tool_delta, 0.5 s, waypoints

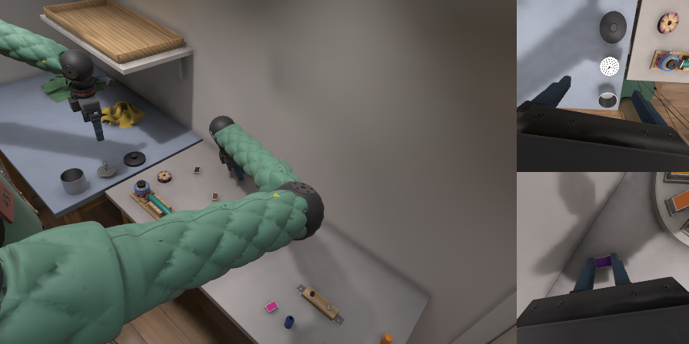R 22 832 906, 34 94 3, 10 0 -99, 29. L -462 669 894, 0 100 0, 62 0 -79, 110. Camera 853, 7 67 74, 99 -10 0

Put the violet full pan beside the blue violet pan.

R509507478499500505490 L500500500
